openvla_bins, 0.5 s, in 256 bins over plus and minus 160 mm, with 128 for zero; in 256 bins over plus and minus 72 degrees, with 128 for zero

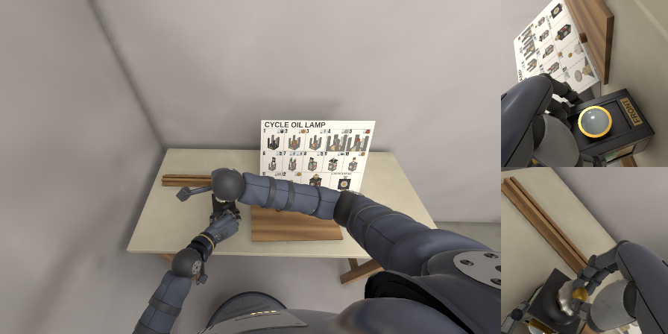R -95 87 637, -2 63 78, -28 -75 60, 10, tips 15 35 123, 24 59 125, 6 60 124, -10 42 56, -22 42 51. L -90 166 683, -17 -39 90, -98 15 -12, 44, tips 14 -7 124, 14 -88 126, 6 -45 63, -10 -43 56, -22 -41 51. Camera 708, 0 -63 -78

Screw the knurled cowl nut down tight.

128 128 128 128 106 101 43 126 116 132 129 135 130 128 135 130 128 128 128 128 128 128 128 128 128 128 128 128 77 128 128 128 128 128 128 128 128 128 128 128 128 128 128 128
